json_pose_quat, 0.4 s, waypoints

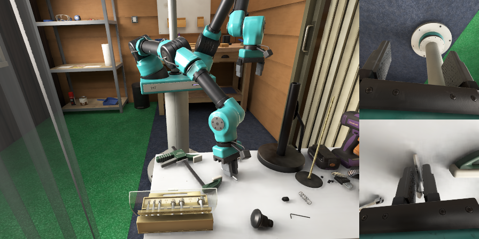R 822 70 21, 25 10 -96, 39 -92 0, 15. L 517 263 300, 0 0 -100, 0 -100 0, 84. Camera 1363 -190 496, -90 14 -42, 16 99 -3
{"right": {"position": [0.822, 0.070, 0.021], "rotation": [0.026, -0.971, -0.196, -0.132], "gripper": 0.015}, "left": {"position": [0.517, 0.263, 0.300], "rotation": [0.001, 1.000, 0.000, -0.001], "gripper": 0.084}}

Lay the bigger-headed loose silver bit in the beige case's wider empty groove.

{"right": {"position": [0.822, 0.070, 0.023], "rotation": [0.026, -0.972, -0.194, -0.132], "gripper": 0.000}}
